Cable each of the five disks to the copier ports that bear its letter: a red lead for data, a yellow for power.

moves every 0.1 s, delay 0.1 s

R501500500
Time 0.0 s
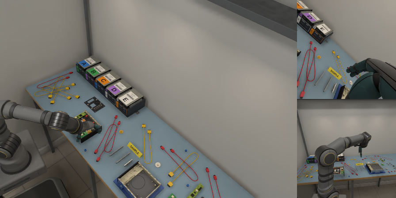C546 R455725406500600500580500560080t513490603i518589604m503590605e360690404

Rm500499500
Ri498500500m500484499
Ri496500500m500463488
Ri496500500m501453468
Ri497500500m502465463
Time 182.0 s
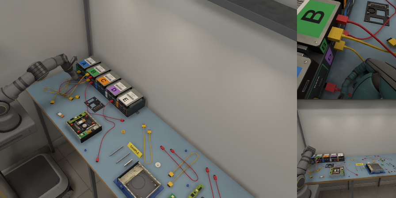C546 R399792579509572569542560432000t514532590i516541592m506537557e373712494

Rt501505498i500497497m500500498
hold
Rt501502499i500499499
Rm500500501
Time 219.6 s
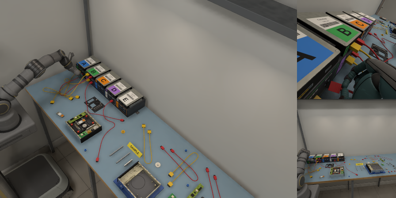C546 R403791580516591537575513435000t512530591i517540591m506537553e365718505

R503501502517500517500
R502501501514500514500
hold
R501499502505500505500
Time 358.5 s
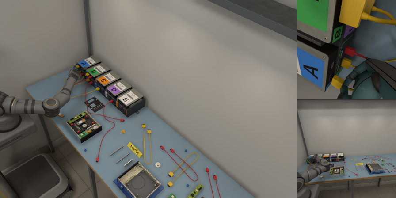C546 R393778591471490595494599508000t515533591i516545592m505537555e391752466

Ri502493496m500501498
Rt501508496
Ri501492495
hold
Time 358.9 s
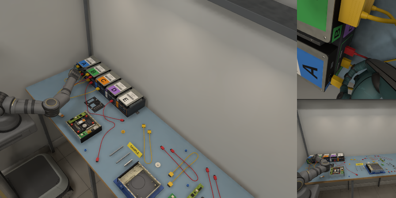C546 R392779591471490595494599508000t516534590i518544592m505538553e391752466

hold
R505498502t500509495i499491495
R506498503t500512493i499489493
R507498504t500513492i500488492
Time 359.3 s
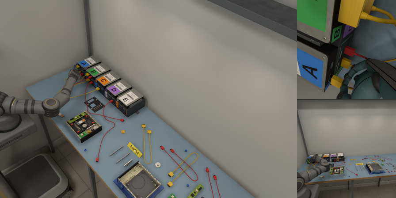C546 R393778591471490595494599508000t516534590i517544592m505538553e391752466

R508499504
R509499505
R510499505
hold
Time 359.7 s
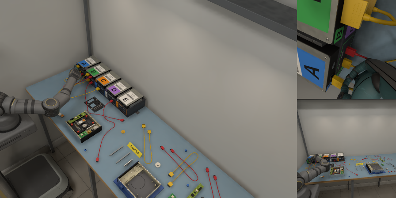C546 R393778591471490595494599508000t515534590i516545592m505538553e391752467

hold
hold
hold
R508500505
R509500506
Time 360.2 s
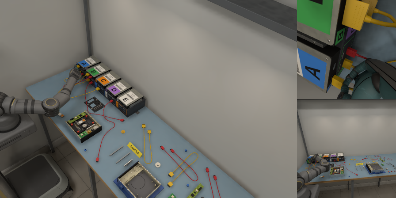C546 R394778591471490595493599508000t515534590i516545591m505538553e391753467

R510500507
R511499508
hold
Ri502488493
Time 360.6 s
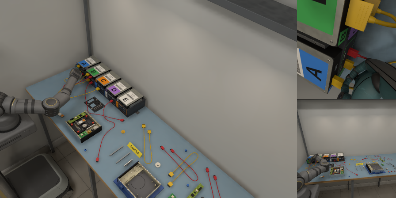C546 R394778592471490595494599508000t515535590i516544591m505538553e391753468

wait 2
R507500504t501511494i502489494
R505500503t501510495i502490495
R502500501t501509495i502491495
R500500500t501508495
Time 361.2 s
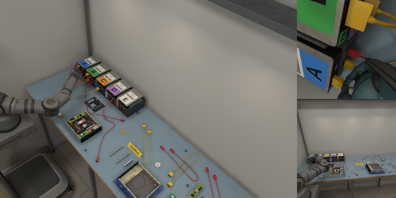C546 R394778592471490595494599508000t515535590i516544591m505538553e391753468

Rt501504497i501496497m500500502
Rt500496500i500504500m500499506
Rt500491501i499510500
Rt500490501i499511501m500499507
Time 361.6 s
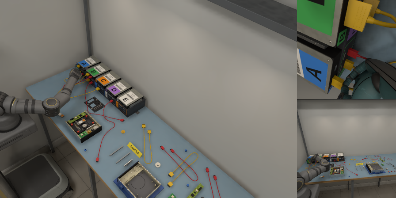C546 R394778592472490595494599508000t515533590i516545591m505538555e391752467

Ri498510501
Ri499504500
Ri499500500
Ri500499500m500500501
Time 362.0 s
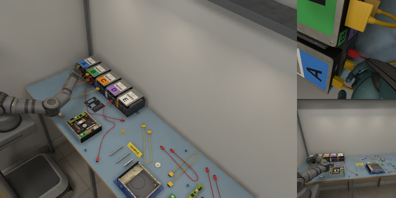C546 R394778592471490595494599508011t515523591i514557592m505537562e391752467

hold
R500500499
R499500498
R500500496m499500501
R501499490
R502499484
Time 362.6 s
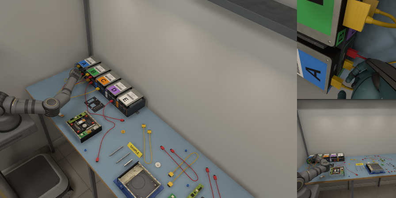C546 R394778591471490595494599508011t514523591i514556592m505536563e391752467

R503499481
R502499482500500499500
R502496487498500497500t500503499i500497499m501500499
R500491492496500493500t500501500i500499500m501500500
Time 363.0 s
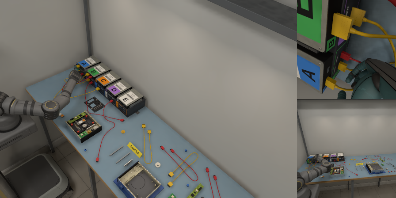C546 R395778586471490595494599508010t514523591i514556592m505536563e391752462

R498481494491499485500t500503499i500497499m500500499
R496472494487499477500t500499500i500500501m500501500
R497467490483498471500t500499500i500501500
R498467486481498468500t500499500i500501500
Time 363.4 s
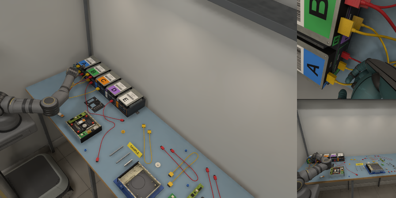C546 R394772583470507595513599497009t515524590i515555592m505537562e393738461

R501471481480498467500e489435503
R504476477480498466500
R506479475480498466500m500499500
R507481473479498466500
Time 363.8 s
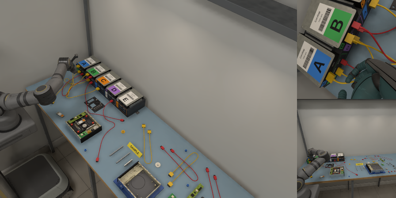C546 R394766578474532591542589481009t514524590i515555592m505537562e390723462

R506481473479498466500
R506482472479498465500
R506482472480498465500
R506483472480498465500
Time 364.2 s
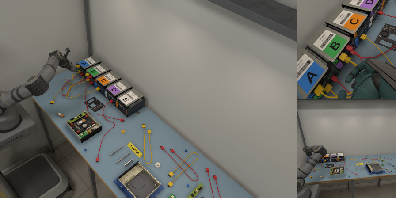C546 R396761570489558581570562465009t515524590i515555592m505536562e384708462

R506483473480498466500e473467506
R506484474480499466500e473471507
R505485476482499469500
R504487479484499473500
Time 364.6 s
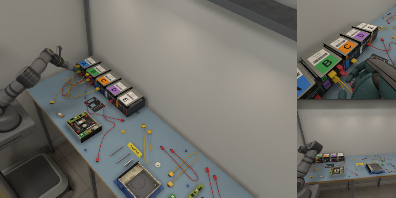C546 R399757561511574567587526458009t515524590i515555592m505536562e375697464

R503491485488499481500
R502494490492499488500
R502497495496500494500
hold
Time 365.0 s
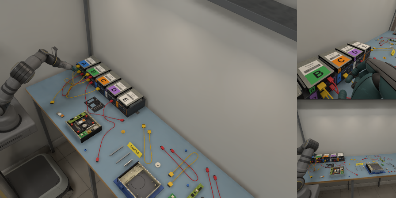C546 R400754556526578558590502457009t515524590i515555592m505536562e370691465

hold
hold
hold
B500497500
B500493500
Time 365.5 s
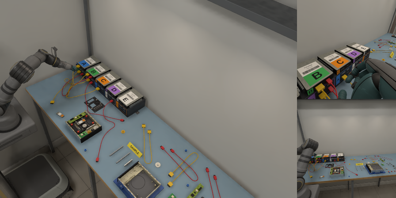C546 R400754556527578557590500457009t515524590i515555592m505536562e369691466

R501500499 B500487500
B500481500
B500475500
B500470500
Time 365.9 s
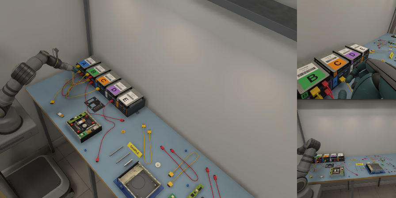C546 R404754552527578557590500457009t515524590i515555592m505536562e372691463

B500465500
B500460500
B500454500
B500450500
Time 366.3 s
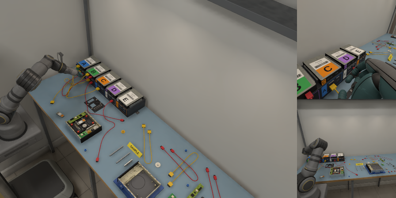C546 R414754542527578557590500457009t515524590i515555592m505536562e382691453

B500445500
B500442500
B500437500
B500434499
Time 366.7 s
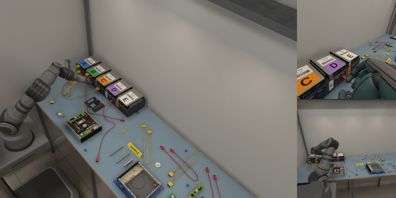C546 R430754526527578557590500457009t515524590i515555592m505536562e397691438

B500430499
B500428500
B500425500
B500424500
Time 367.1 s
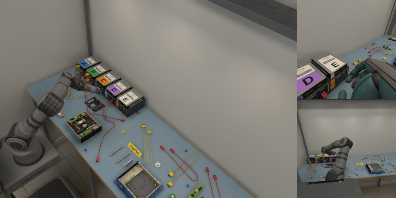C546 R450754506527578557590500457009t515524590i515555592m505536562e416691418

B500422500
B500420500
B500419500
B500418500
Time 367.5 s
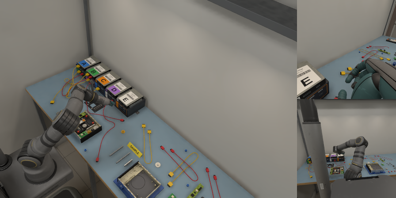C546 R472754483527578557590500457009t515524590i515555592m505536562e438691396

B501419500
B501419500
B500420500
B500420500
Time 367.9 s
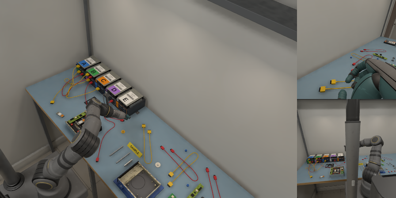C546 R498754458527578557590500457009t515524590i515555592m505536562e467691367

B500422499
B500424499
B500426500
B500429500
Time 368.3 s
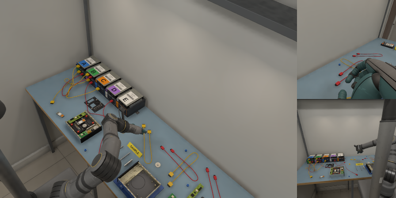C546 R517754438527578557590500456009t515524590i515555592m505536562e483691351

B500432500
B500436500
B500439500
B500443500
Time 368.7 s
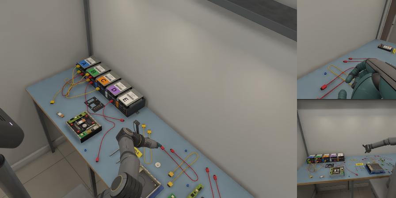C546 R536754419527578557590500456009t515524590i515555592m505536562e502691331

B500447500
B500452500
B500456500
B500461500
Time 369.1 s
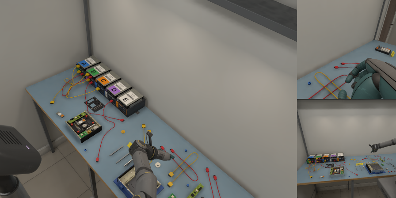C546 R551754404527578557590500456009t515524590i515555592m505536562e518691316

B500467500
B500473500
B500478500
B500483500
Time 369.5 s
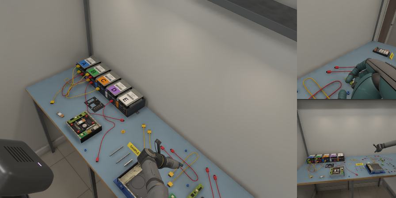C546 R560754394527578557590500456009t515524590i515555592m505536562e529691304

B500489500
B500495500
hold
hold
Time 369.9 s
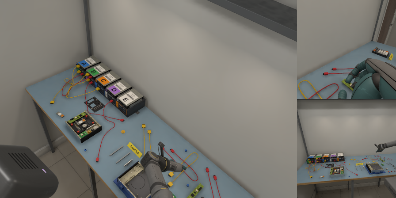C546 R562754392527578557590500456009t515524590i515555592m505536562e531691302

R505501502500499500500
R512502504499498500500
R525505510499496500500
R537508515498494500500
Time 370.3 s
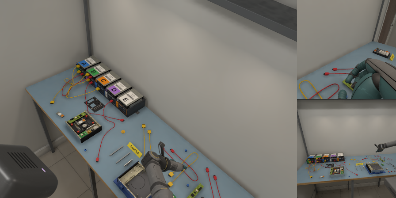C546 R564755393526578557590500457009t515524590i515555592m505536562e531691303

R551511520497491501500
R561515523496489501500
R569517522495487500500e527534509
R572520519495485500500
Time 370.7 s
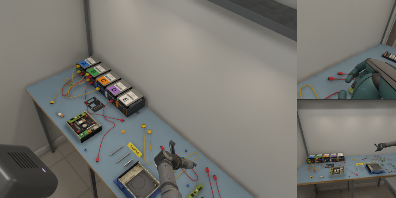C546 R578758399521580556594500465009t515524590i515555592m505536562e536696305

R572522512495483499500
R569525504494481499500
R563529496494481498500
R556533491494481498500
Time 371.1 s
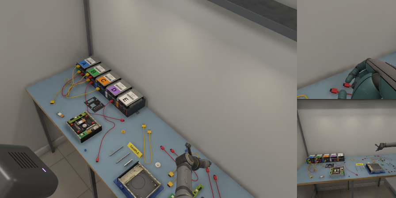C546 R599765403511584554598498482009t515524590i515555592m505536562e544707307

R545538488495483498500
R535542488495485498500
R524542491497489499500
R515540494498492499500
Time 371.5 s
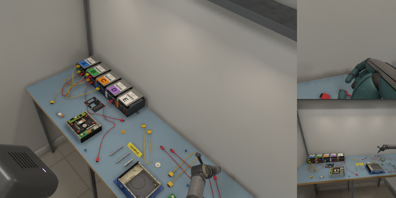C546 R612776399503587550600496500009t515524590i515555592m505536562e549717306

R508532498
R504523500e504516502
R501514501
hold
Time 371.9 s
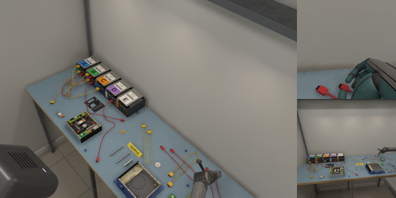C546 R615786399501587549600496505009t515524590i515555592m505536562e551723307

hold
hold
hold
R501504504
R501510508
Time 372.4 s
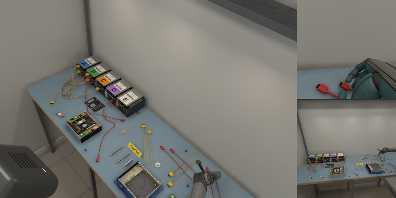C546 R615787399501587549600496505009t515524590i515555592m505536562e551725307

R503520515
R503528520
R503530519
R503529515
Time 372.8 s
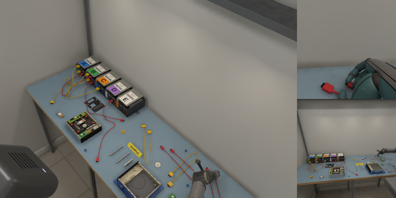C546 R616793403501587549600496505009t515524590i515555592m505536562e551729311

R502521509
R501515504
hold
hold
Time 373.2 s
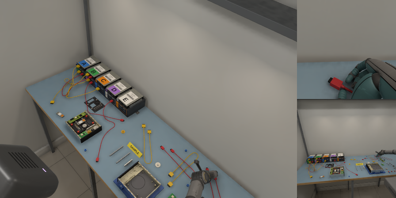C546 R616800406501587549600496505009t515524590i515555592m505536562e550735316

hold
hold
Rt500504501i501495500
hold
Ri501495500
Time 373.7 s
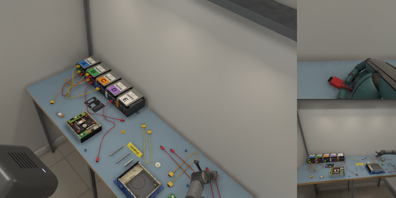C546 R616800406501587549600496505006t515525590i515553592m505536562e550736316

Ri500495500
Rt499502500i500495500
Rt499502500i500495500
Rt499503500i500495500
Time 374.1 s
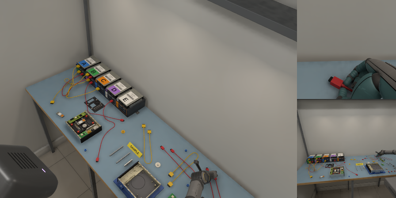C546 R616800406501587549600496505001t515527591i515547592m505536562e550736316

Rt500504500i501495499
Rt500505500i501495499
Rt499505500i501495499
R501500500t499505500
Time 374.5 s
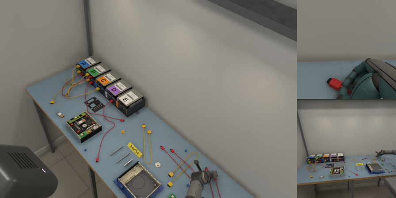C546 R616800406501587549600496505000t516530591i516542592m505536562e550736316

R501498500t499501499i500498499
R501493501t500505497i501495496m500500499
R501486501t500508495i501492494m500500497
R500480500t500509495i501492494
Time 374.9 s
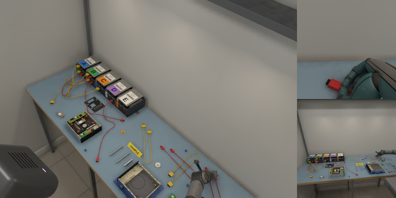C546 R616799406501587549600496505000t516530591i517542592m505536562e550735316

R500481499t500506497i500495496m500500497
R500486499t499505498i500495497m500500497
R500491500
Rm500500497
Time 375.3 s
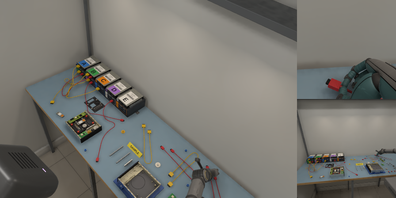C546 R616794406501587549600496505000t516530591i517542592m505536558e550733315

hold
Rm500501498
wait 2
R500497499500500501500
R501492498501500503500
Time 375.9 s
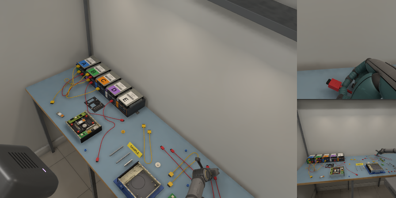C546 R616793406501587549600496505000t515530591i516542592m505537555e550732315

R502483490504500504500
R503474480507500504500
R503466467510500503500
R504460457514500503500e505474441
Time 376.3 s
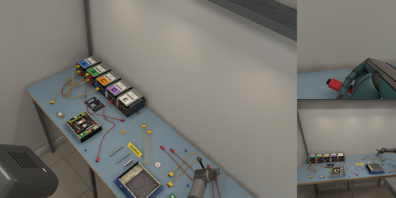C546 R616790404499586551600498505000t515530591i516542592m505537555e551730312

R505456448518500502500e502475432
R506454443522499502500t500506497i501494496e497479426
R506452441525499502500t500507496i501493495m500500499e491484425
R506451441528499502500t500508496i501493495
